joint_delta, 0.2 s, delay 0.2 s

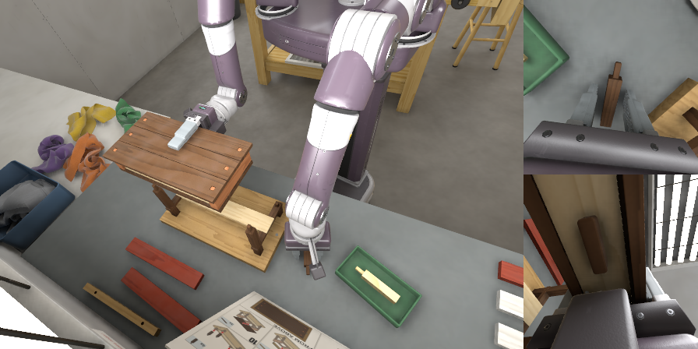R joints -12 40 51 85 3 -85 -90, 594 -85 234, 99 17 -1, 1 1 100, 65. L joints 4 82 -7 71 0 33 -150, 562 221 15, 1 0 -100, 55 -83 0, 41. Torso joints 845. Base. Camera 772 357 680, -41 -45 -79, -60 79 -14

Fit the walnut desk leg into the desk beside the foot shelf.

R500500501499500496500460 L501501500499500502499459 B500500500
